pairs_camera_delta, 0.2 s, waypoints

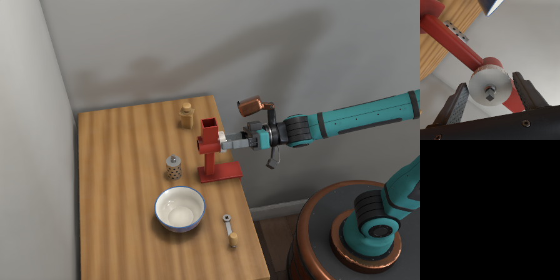R 38 6 1338, -98 14 -14, 17 23 -96, 69. Base. Camera 1122, 0 -68 -73

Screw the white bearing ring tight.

position x=+1 y=+0 z=+0
